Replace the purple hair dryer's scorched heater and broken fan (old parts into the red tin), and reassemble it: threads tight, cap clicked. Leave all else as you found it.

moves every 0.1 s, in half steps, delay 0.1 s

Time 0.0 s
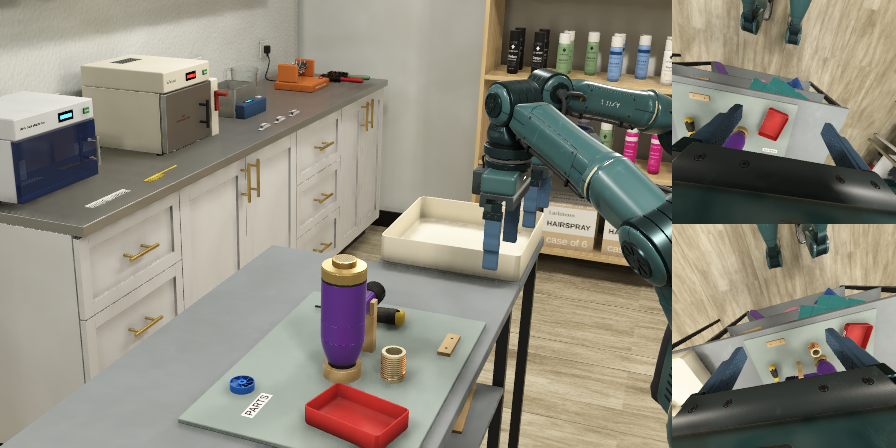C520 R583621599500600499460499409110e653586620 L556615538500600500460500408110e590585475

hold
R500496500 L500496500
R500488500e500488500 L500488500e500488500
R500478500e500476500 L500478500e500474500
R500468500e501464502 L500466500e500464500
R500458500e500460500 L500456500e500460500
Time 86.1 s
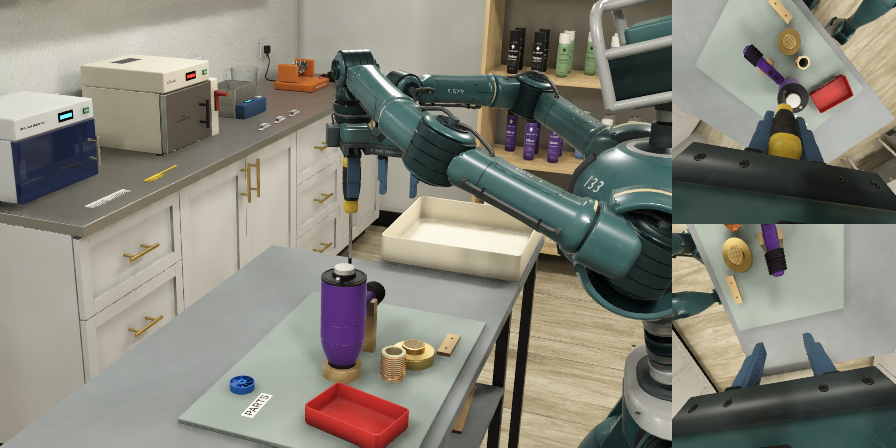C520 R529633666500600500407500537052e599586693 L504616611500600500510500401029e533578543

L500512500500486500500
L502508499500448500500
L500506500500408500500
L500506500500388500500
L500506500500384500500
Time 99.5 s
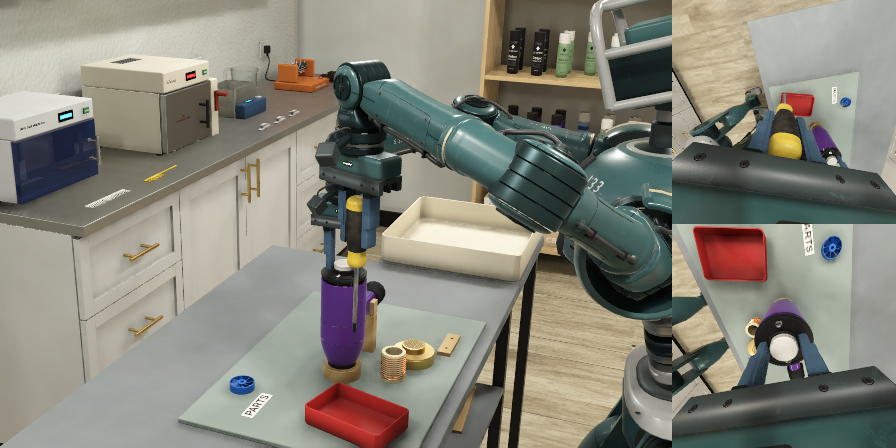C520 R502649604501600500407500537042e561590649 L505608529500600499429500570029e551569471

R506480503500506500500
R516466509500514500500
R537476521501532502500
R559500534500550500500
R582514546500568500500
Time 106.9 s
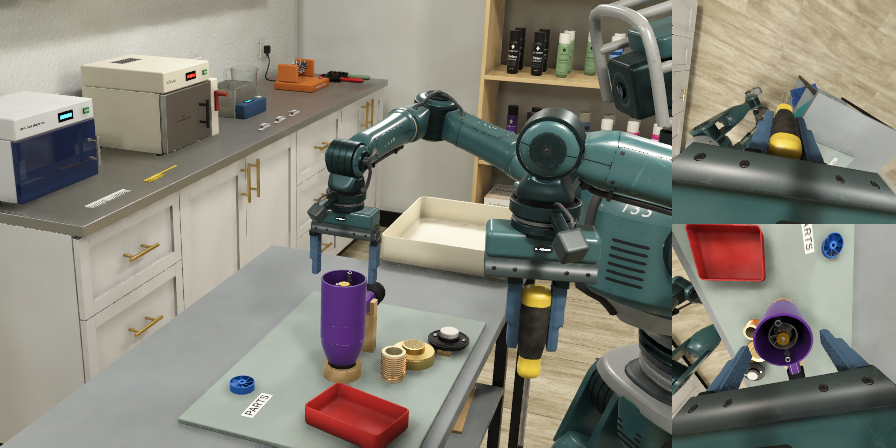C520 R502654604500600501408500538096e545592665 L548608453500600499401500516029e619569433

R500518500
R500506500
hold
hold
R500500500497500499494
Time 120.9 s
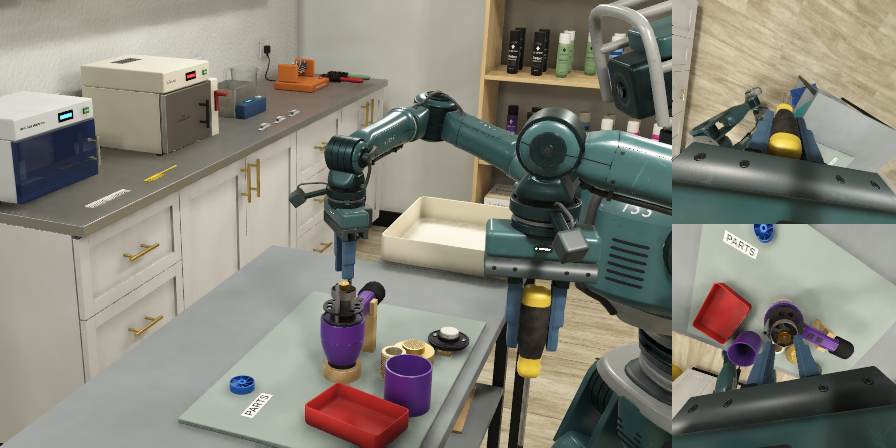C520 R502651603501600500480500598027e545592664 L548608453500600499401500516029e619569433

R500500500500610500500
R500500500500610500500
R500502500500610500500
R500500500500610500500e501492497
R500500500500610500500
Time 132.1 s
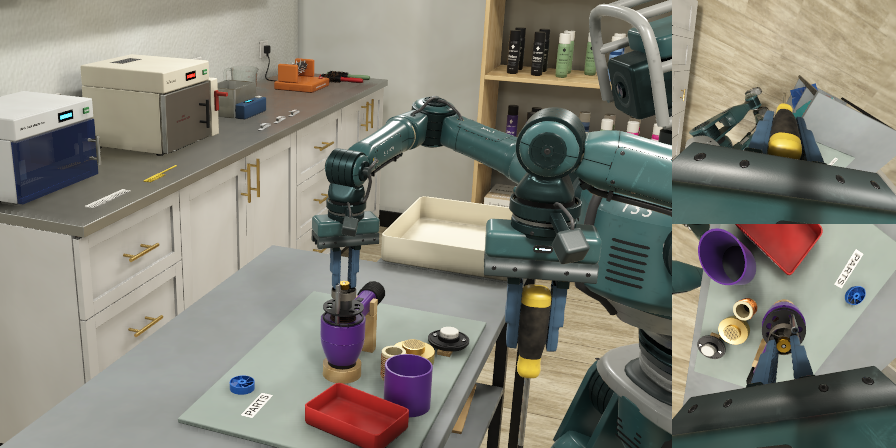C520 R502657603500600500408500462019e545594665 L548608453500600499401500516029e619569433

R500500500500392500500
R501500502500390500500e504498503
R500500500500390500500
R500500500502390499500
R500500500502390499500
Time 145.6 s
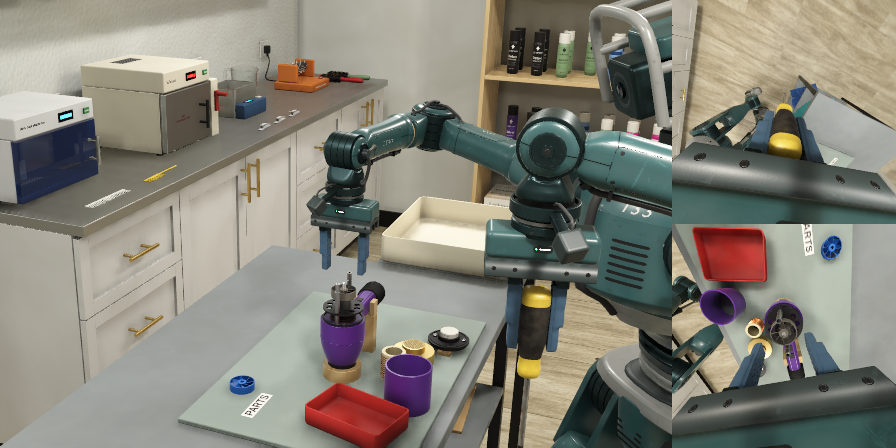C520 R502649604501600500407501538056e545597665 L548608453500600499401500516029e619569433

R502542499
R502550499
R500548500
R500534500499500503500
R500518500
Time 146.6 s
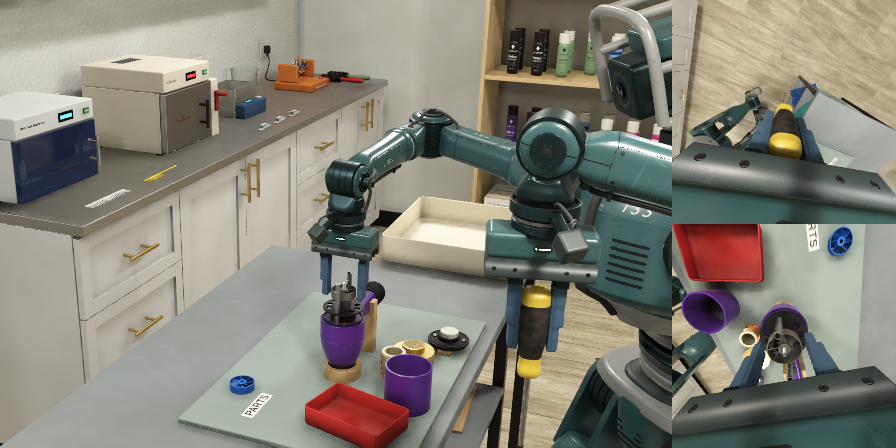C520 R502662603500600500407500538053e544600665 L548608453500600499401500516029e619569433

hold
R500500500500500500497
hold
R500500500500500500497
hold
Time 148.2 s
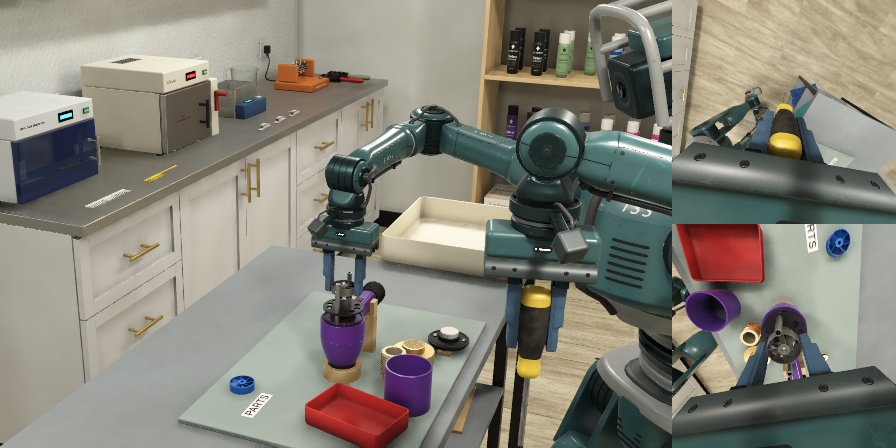C520 R502658603500600500407500538044e544599665 L548608453500600499401500516029e619569433

R500444488500490500497
R498460467500474500497
R496482443502454499497
R494494419502436499497
R493500404500424500497
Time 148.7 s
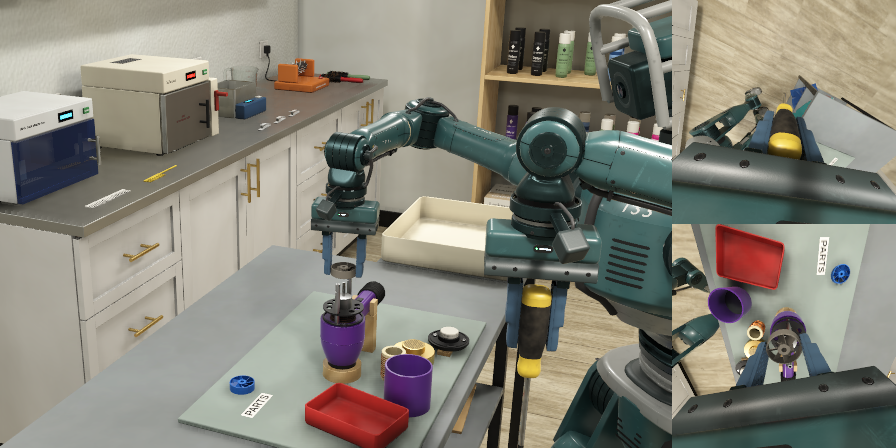C520 R501648594500600501401500512044e540594660 L548608453500600499401500516029e619569433

R492510397500418500497
R493524399500420500497e452496421
R493548417500432500497e462508430
R495576437500448500497e471526447
R497600465499470498497e480542468
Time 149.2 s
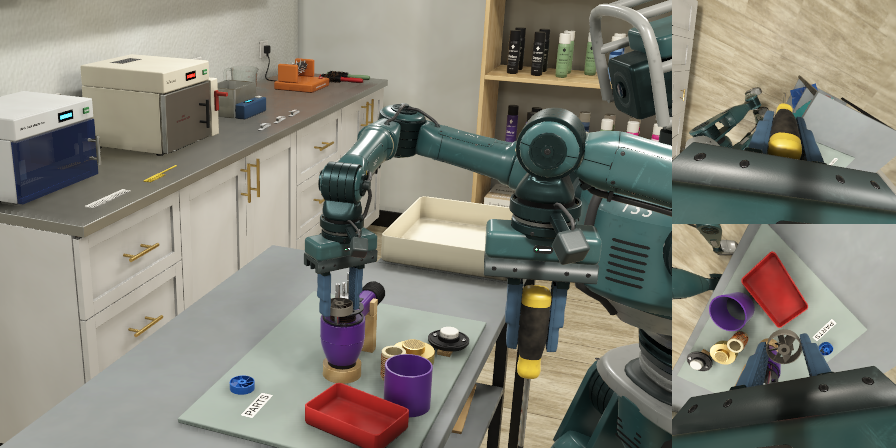C520 R499656569500600501416500445044e527593640 L548608453500600499401500516029e619569433

R498610488497490499497e488546482
R499604498498498501497
R500588500498500501497
R500558500
R500532500
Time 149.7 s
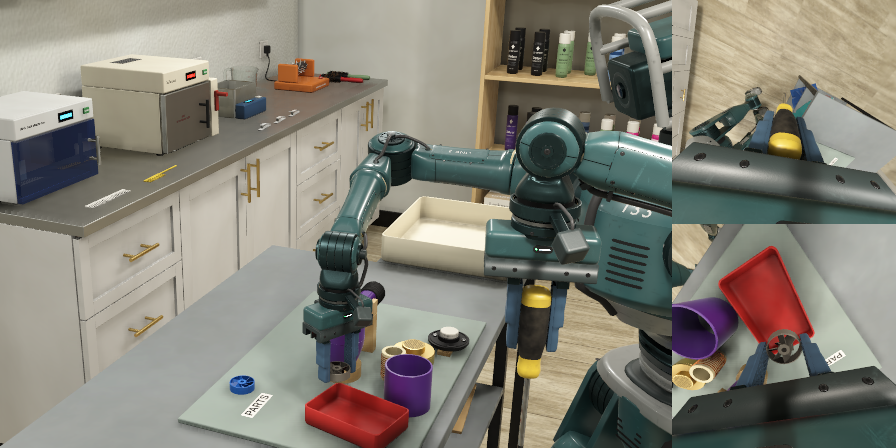C520 R499682565501600500422500438044e523605633 L548608453500600499401500516029e619569433

R500514500
R500508500
hold
hold
hold
R504524503
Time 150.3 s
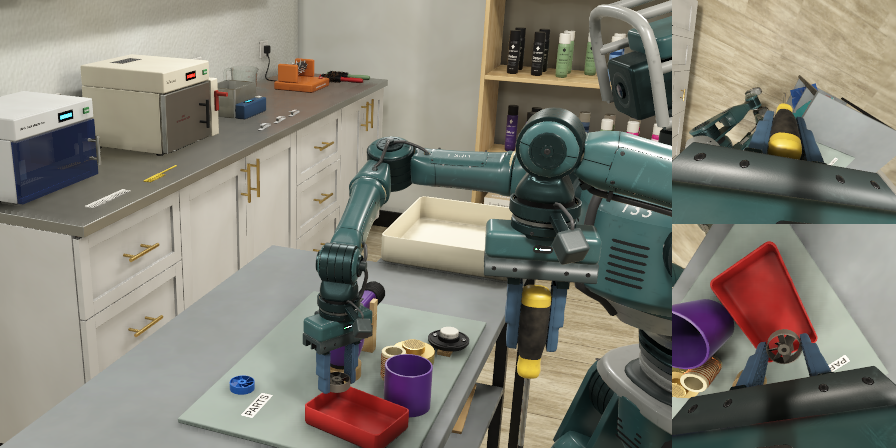C520 R499685565500600500422500438044e523607633 L548608453500600499401500516029e619569433

R506550503
R505562502
R500558500
R500540500
R500522500
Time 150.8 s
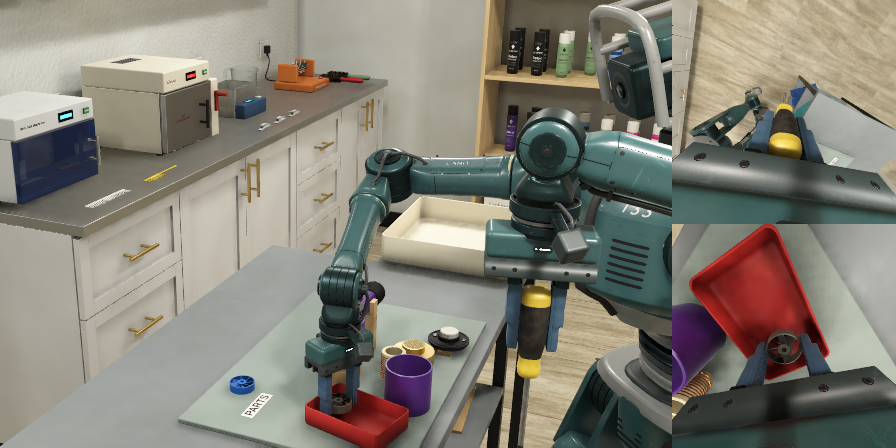C520 R500697566500600500422500438044e523613631 L548608453500600499401500516029e619569433

hold
hold
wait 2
R500500500
R500502500500500500513
hold
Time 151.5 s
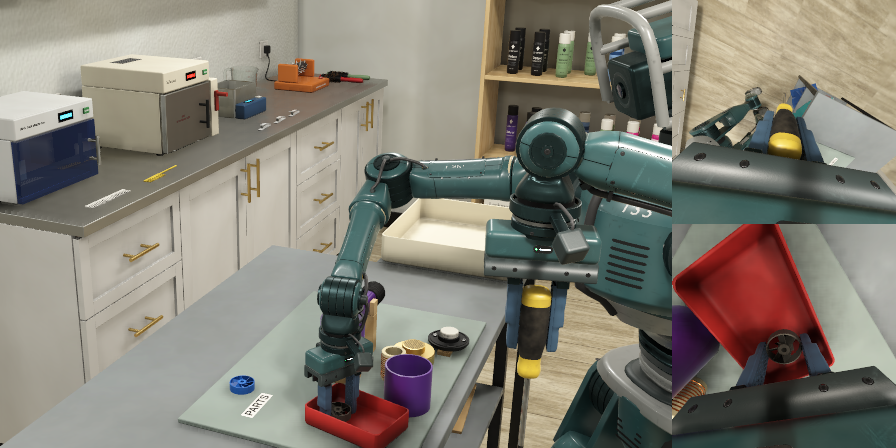C520 R500700566500600500422500438044e523615631 L548608453500600499401500516029e619569433

hold
hold
R500498500
R500476500
R500448500
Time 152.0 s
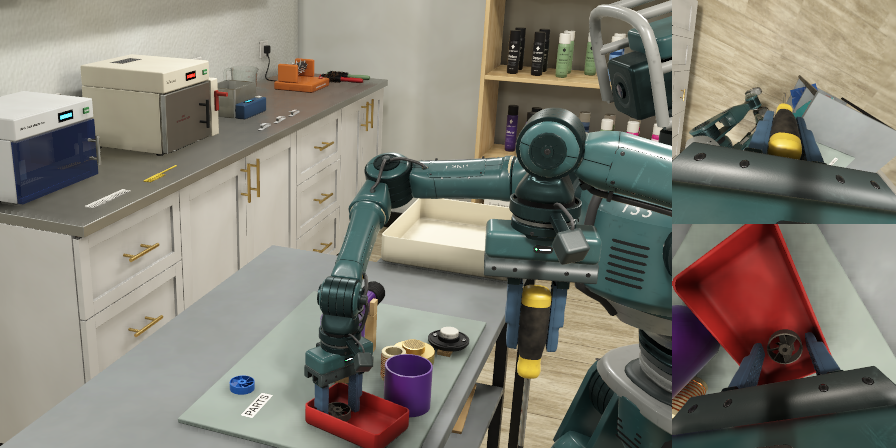C520 R500700566500600500422500438057e523615631 L548608453500600499401500516029e619569433

R500424500e501454513
R500406500e502452512
R501392502502502499500e506452515
R502386508502506499497e510450522
R503390526500520500500e517450532
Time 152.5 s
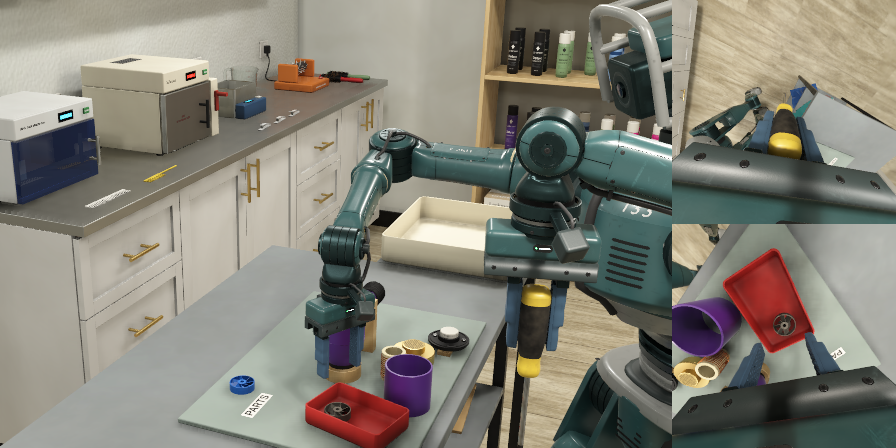C520 R500678566500600500421500438057e524604634 L548608453500600499401500516029e619569433

R502398549500538500497
R503420576500560500496
R505438596500576500500
R507456604502582499496
R505466600502582499500
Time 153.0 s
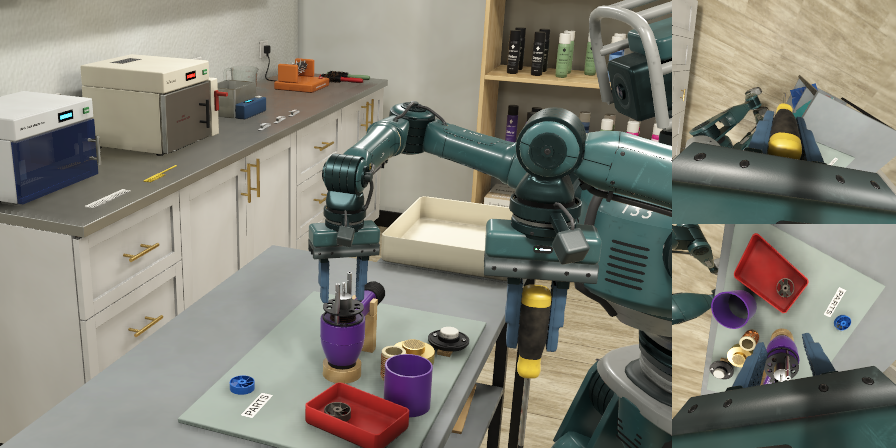C520 R501652585500600500401500485046e533594650 L548608453500600499401500516029e619569434

R504476587500572500500
R504486569500556500500
R501500543500534500500
R500510521502516499500
R499512507502506499497
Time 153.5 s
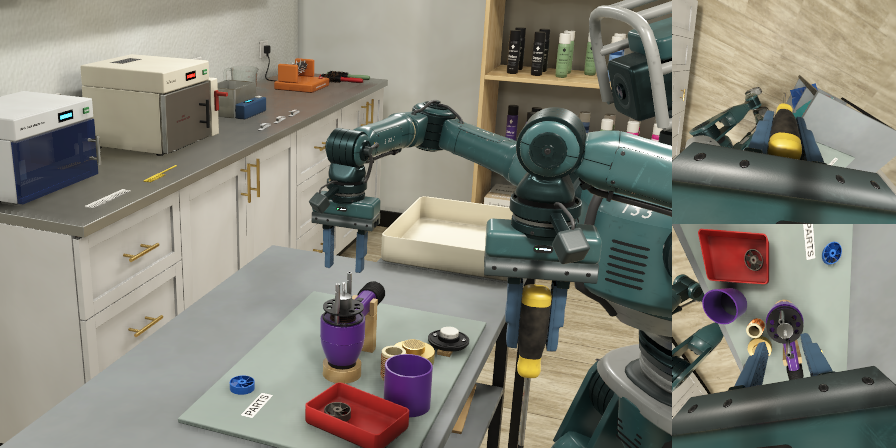C520 R502648603500600500407500536046e544597665 L548608453500600499401500516029e619569434

R500508500500502500497
R500506500
hold
hold
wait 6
R500526500e500498500
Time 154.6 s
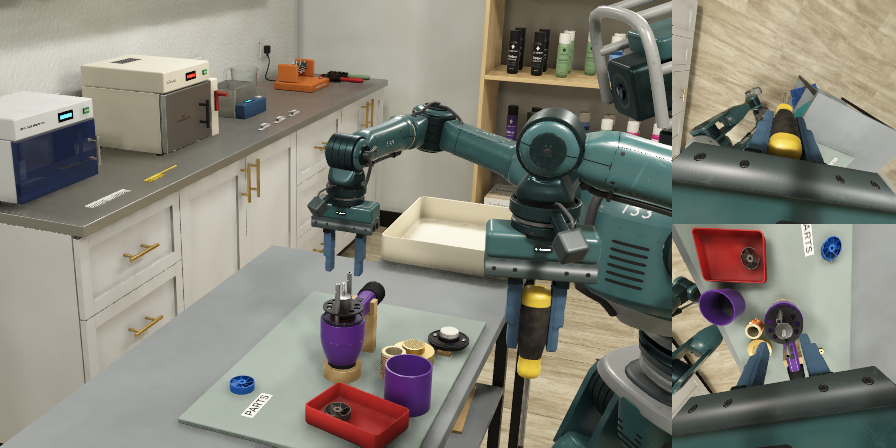C520 R502650603500600500407500538043e545597665 L548608453500600499401500516029e619569434

R500552500
R500564500
R501562502
R503546501
R500526500
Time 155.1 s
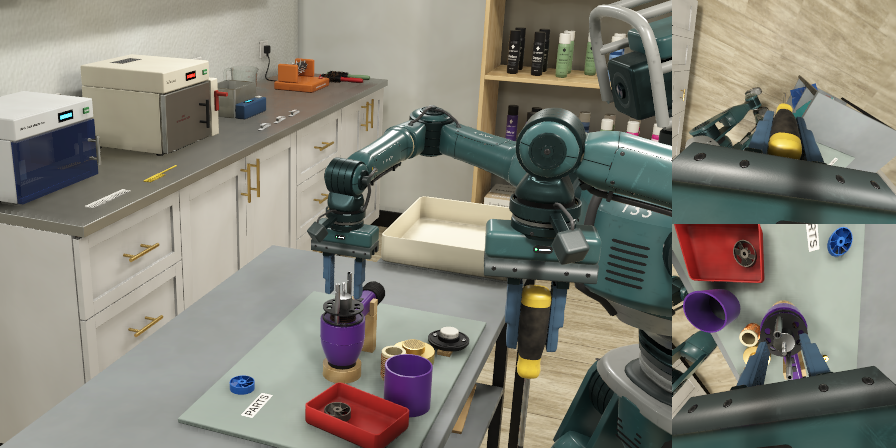C520 R502662604500600500407500538043e544600665 L548608453500600499401500516029e619569433

hold
R500502500
R500500500500500500460
R500500500500500500460
R500498500500500500460
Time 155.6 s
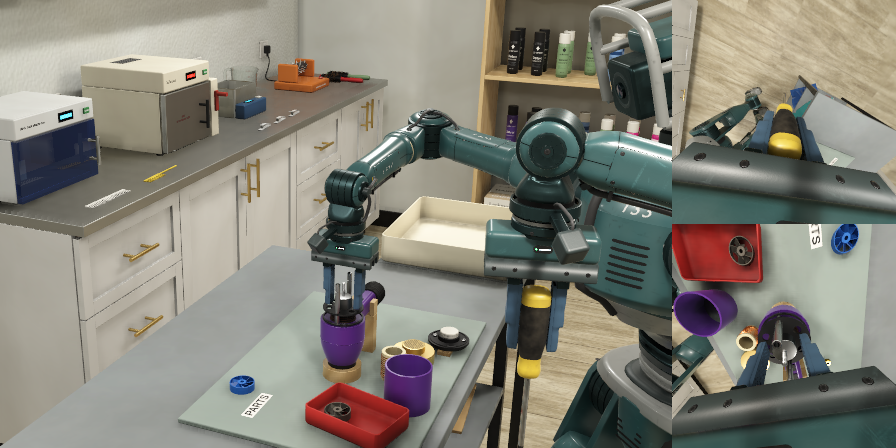C520 R502666604500600500407500538043e544601665 L548608453500600499401500516029e619569433

R500498500500500500466
hold
R500500500
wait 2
R500476500
R500454500
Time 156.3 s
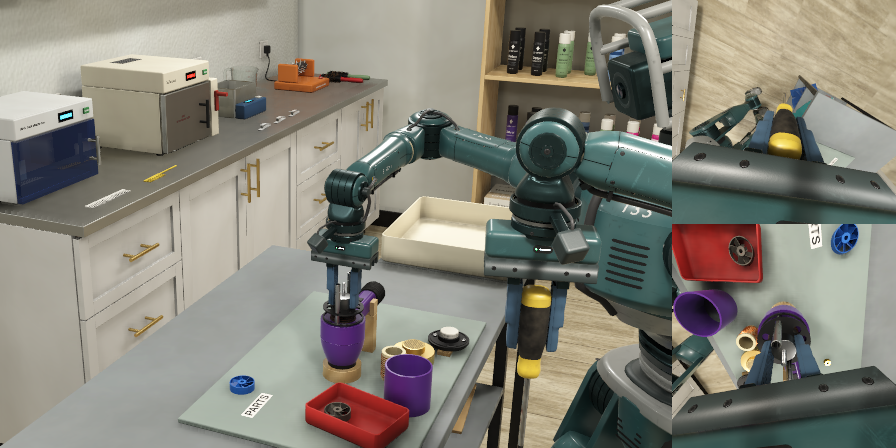C520 R502666604500600500407500538029e544601665 L548608453500600499401500516029e619569433

R500442500
R501440502
R501440502
R496440502
R483450514
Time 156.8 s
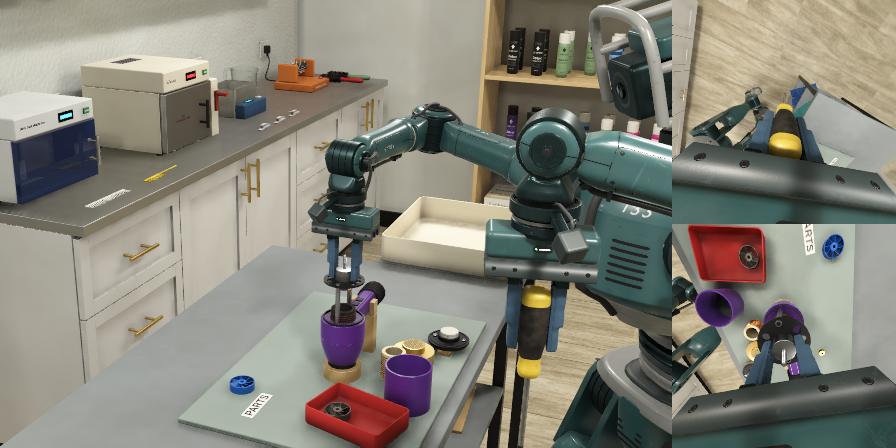C520 R502651604500600500407500538029e545598665 L548608453500600499401500516029e619569433

R464462531e502486499
R440480553e503490501
R422498570
R417524573
R425550566
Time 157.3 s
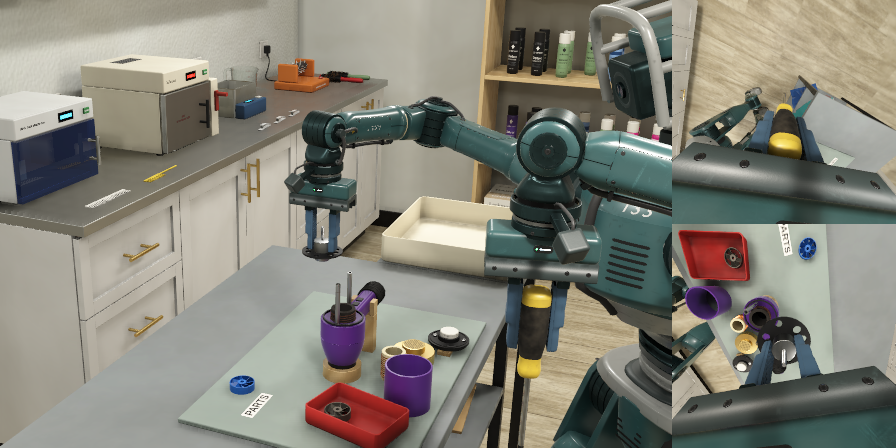C520 R490643615500600499407501538029e545595665 L548608453500600499401500516029e619569433

R446582548
R470606528
R488620511
R496622502e488526491
R499622498
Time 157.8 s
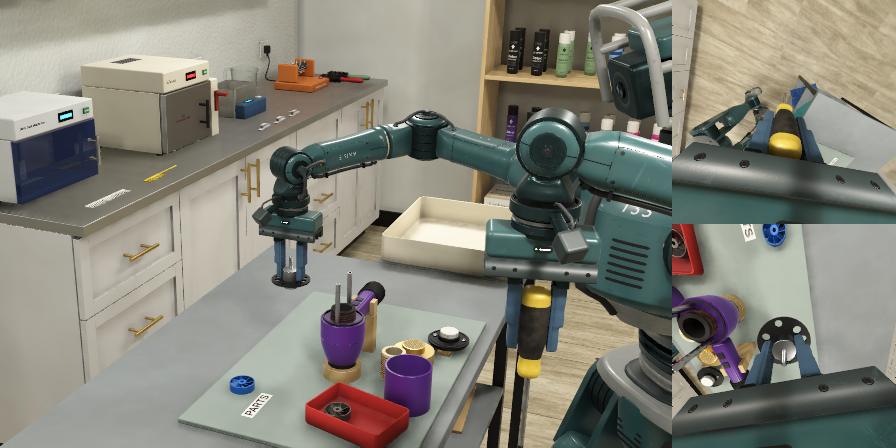C520 R477666626500600500407500538029e542602663 L548608453500600499401500516029e619569433

R499616498
R502596499
R502570499
R502542499
R500520500
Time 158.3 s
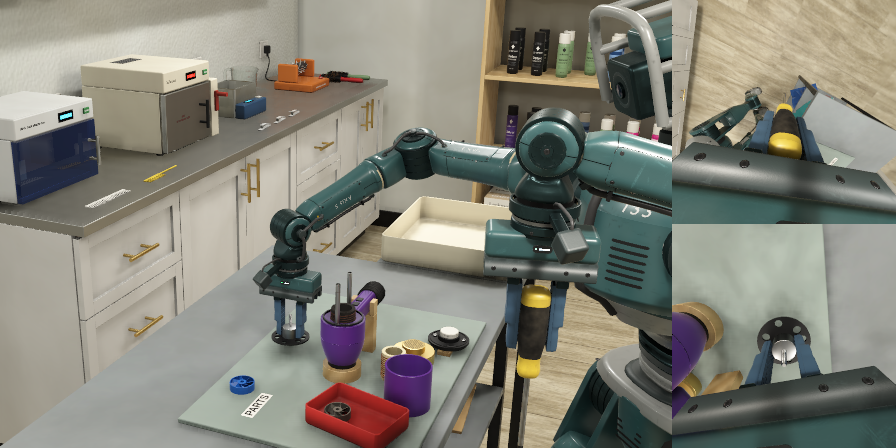C520 R477694626500600500407500538029e538610659 L548608453500600499401500516029e619569433

R500506500
hold
R500502500
hold
R500500500
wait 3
R500500500500500500514
hold
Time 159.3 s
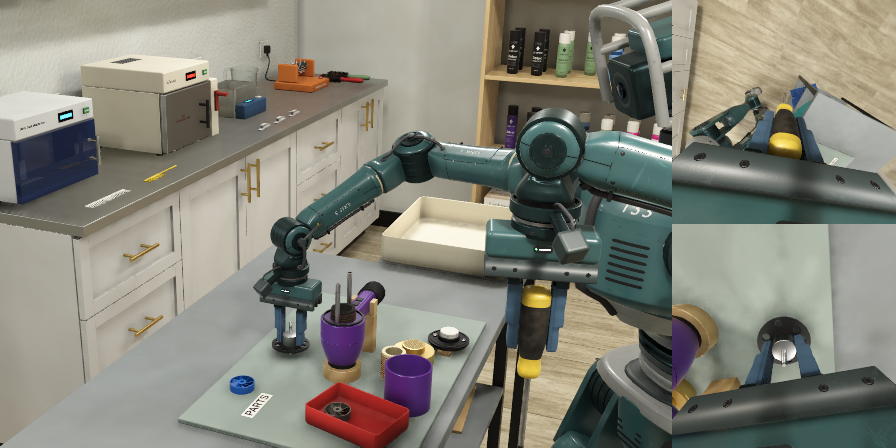C520 R477696626500600500407500538029e537611658 L548608453500600499401500516029e619569433

hold
R500502500
R500500500
R501480502
R501454502
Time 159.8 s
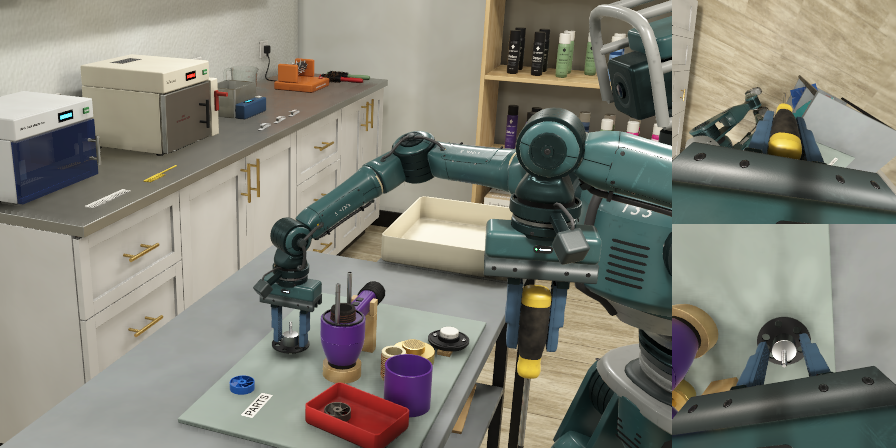C520 R477697626500600501407500538043e537611658 L548608453500600499401500516029e619569433

R500432500
R500418500
R500402500
R500392500
R504386498
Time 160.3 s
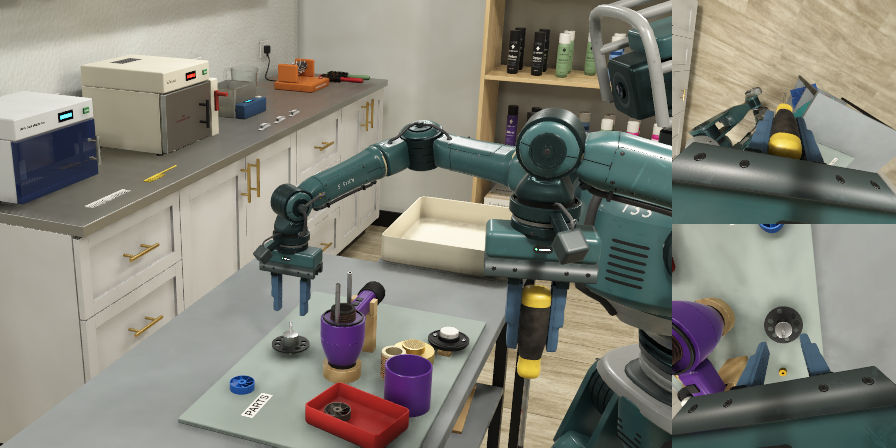C520 R477677626500600500407500538043e541605662 L548608453500600499401500516029e619569433

R511386492499500498505e510464506
R529400475
R550420454502500499510
R569452439
R580478429500500500504
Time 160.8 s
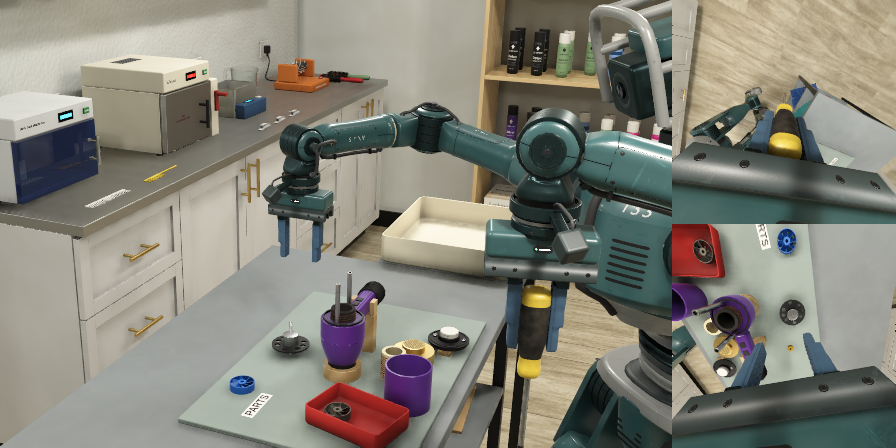C520 R483649620500600500407500538055e544597664 L548608453500600499401500516029e619569433

R575496434
R562504443
R541512462
R520518482
R506516494
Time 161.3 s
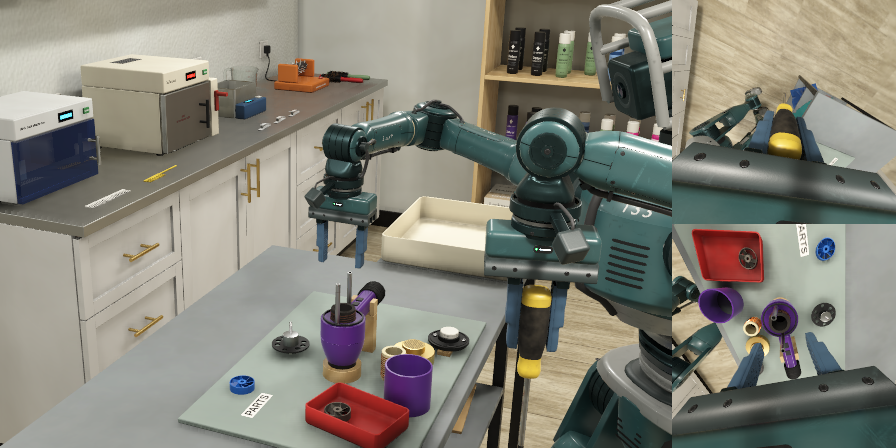C520 R501647604500600500407500538059e545597665 L548608453500600499401500516029e619569433

R502510499
hold
R500502500
hold
hold
R500524500
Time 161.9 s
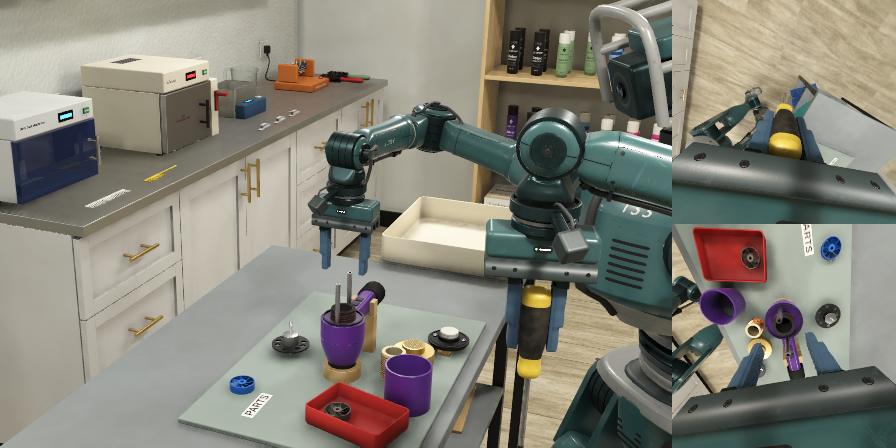C520 R502649604500600500407500538059e545597665 L548608453500600499401500516029e619569433

R500546500
R500560500e497510499
R500562500e496510497
R502562499e497512499
R500556500
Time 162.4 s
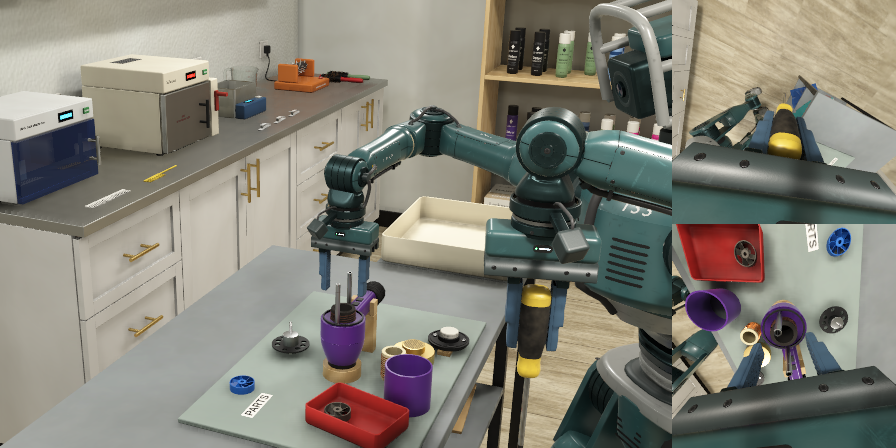C520 R502659604500600500407500538059e544600665 L548608453500600499401500516029e619569433

R500538500
R500520500
R500506500
R500502500
R500500500500500500460
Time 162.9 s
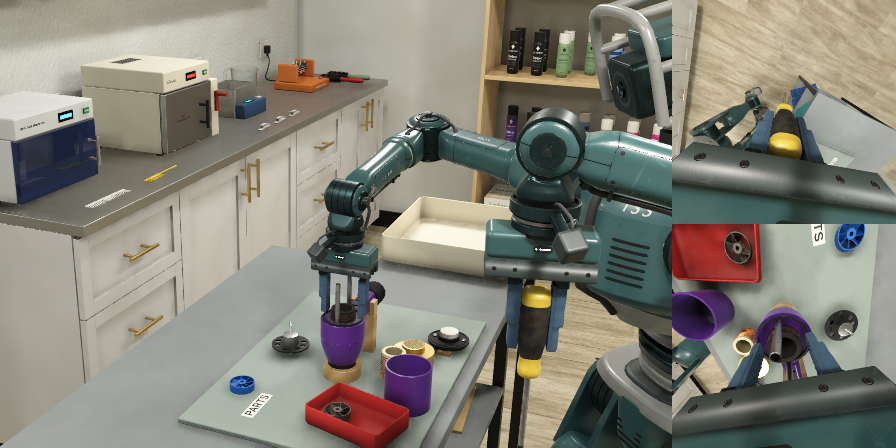C520 R502670604500600500407500538059e544602665 L548608453500600499401500516029e619569433

R500500500500500500460
R500500500500500500460
R500500500500500500460
R500500500500500500490
R500500500500500500490
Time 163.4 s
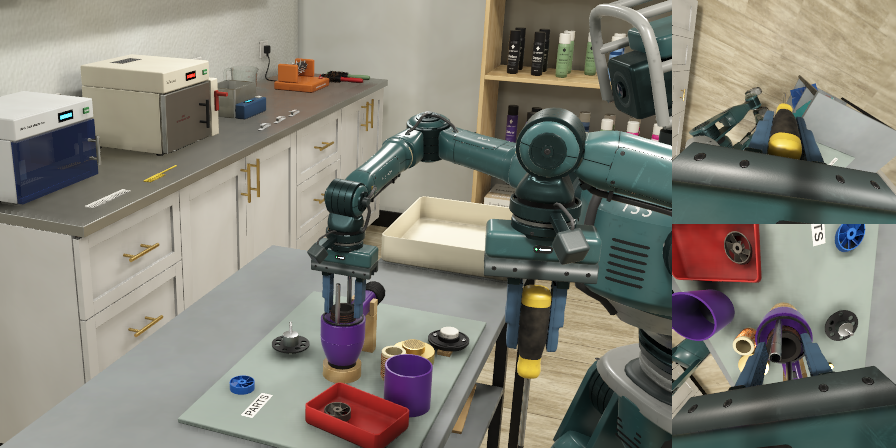C520 R502670604500600500407500538046e544602665 L548608453500600499401500516029e619569433

R500500500500500500490
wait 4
R500476500
R500452500
R504446500
R513454495
R532472487
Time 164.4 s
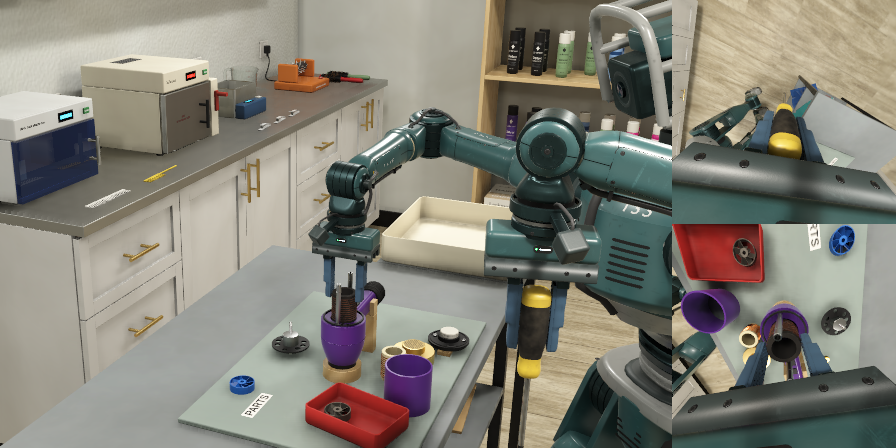C520 R503661603500600500407500538046e544600665 L548608453500600499401500516029e619569433

R548490480
R558498477
R561500474
R557506462e490494490
R548512446e472486470
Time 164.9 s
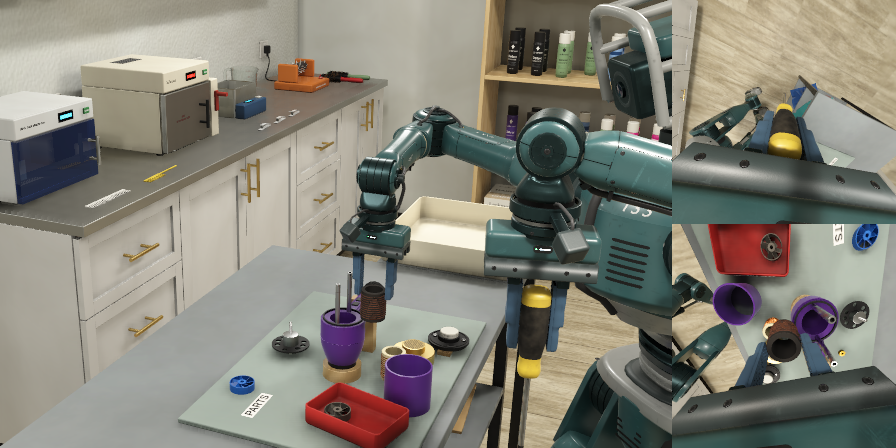C520 R517659597500600500407500538046e546600666 L548608453500600499401500516029e619569433

R520520420
R491528400
R474534391
R469536389
R469534398
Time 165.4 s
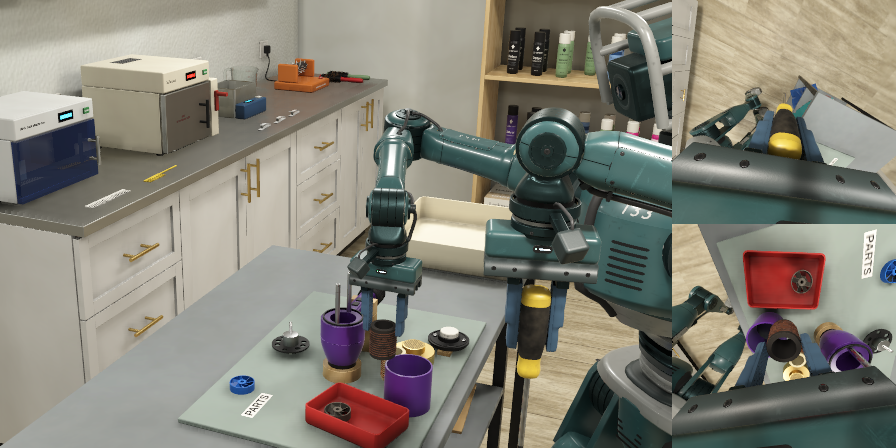C520 R518666572501600501407500538046e531597648 L548608453500600499401500516029e619569434

R473532414
R482528446
R491524475
R496516493
R498510501
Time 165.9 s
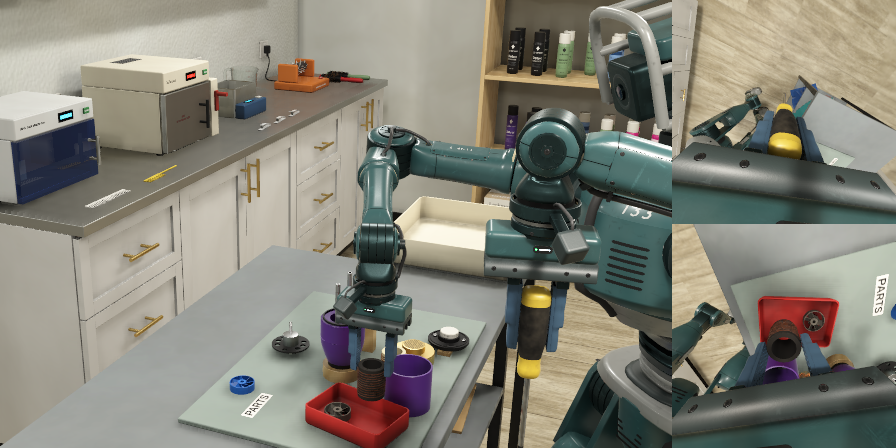C520 R513674556500600500407500538046e522601629 L548608453500600499401500516029e619569434

R498504501
hold
R500500500
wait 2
R501524502
R503550501e497516495
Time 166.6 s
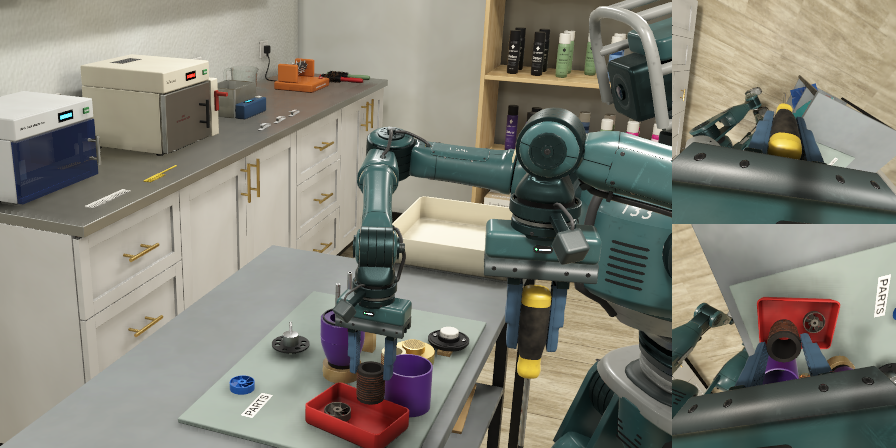C520 R513675556500600500407500538046e522602629 L548608453500600499401500516029e619569434

R502562499
R499558498
R500542500
R500522500
R500508500
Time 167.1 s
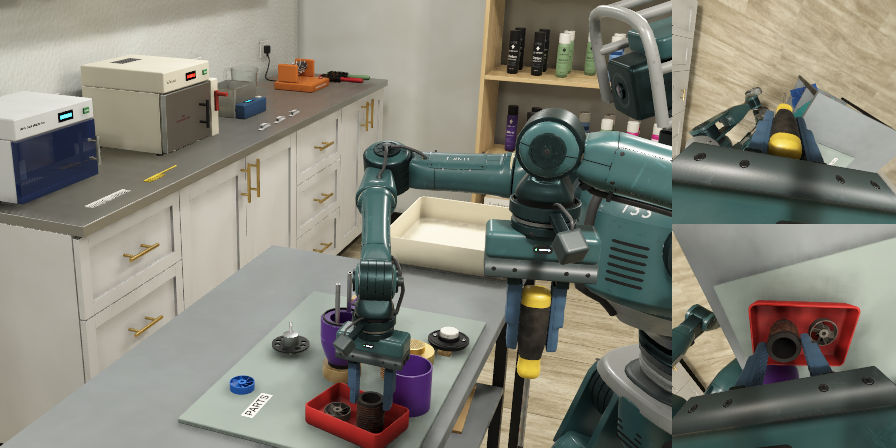C520 R513689557500600501407500538046e521608626 L548608453500600499401500516029e619569433

hold
hold
R500500500
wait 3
R500500500500500500513
hold
hold
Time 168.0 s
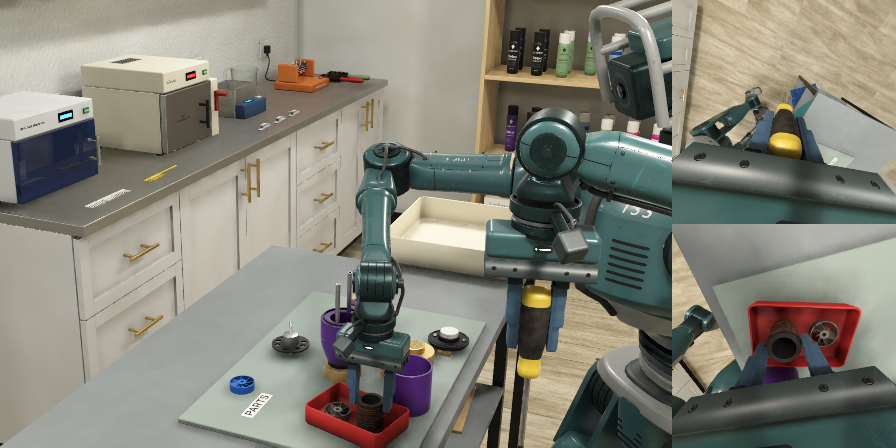C520 R513689556500600500407500538051e521608626 L548608453500600499401500516029e619569433

hold
R500490500
R501466502
R501440502500498500500
R503418505500494500500
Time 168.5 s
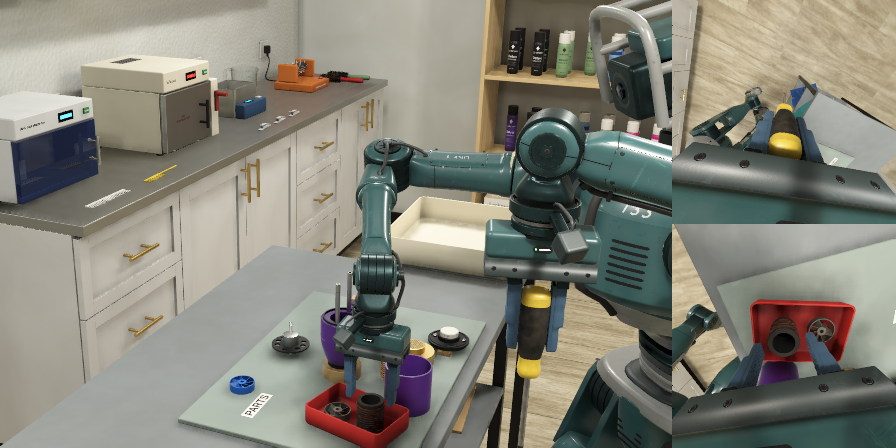C520 R513684557500600500407500538059e521607627 L548608453500600499401500516029e619569433

R504412516500482500500
R510424538500460500500
R516446558500438500500
R520470569502422499500
R523488574502414499500e536492569
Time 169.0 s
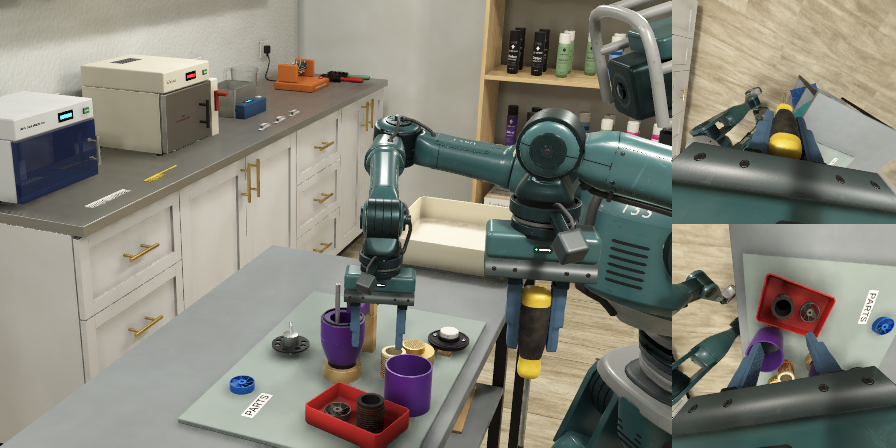C520 R516665566500600500400500502059e526598638 L548608453500600499401500516029e619569433

R522496577502412499500
R522500577502412499500
R522504577502412499500
R523512574500412500500
R522528573502414499500
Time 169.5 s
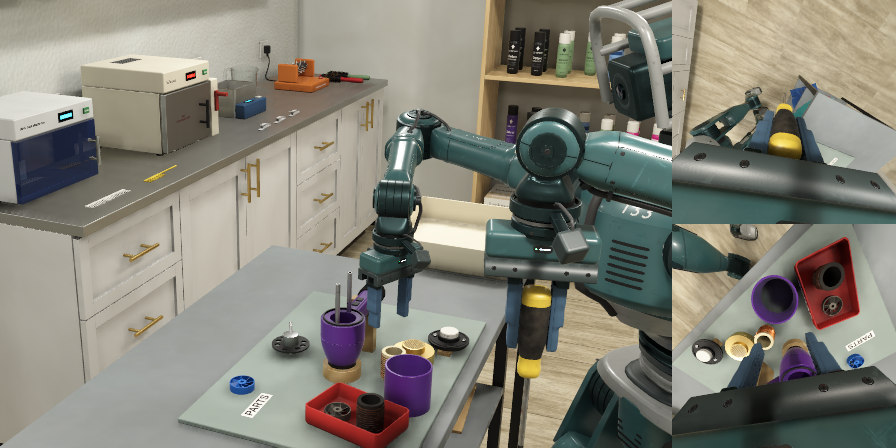C520 R522665587500600500431500427059e537599658 L548608453500600499401500516029e619569434

R518548566502424499500
R513568548502444499500
R508570527500464500500e517514514
R504552511500484500500
R502530504
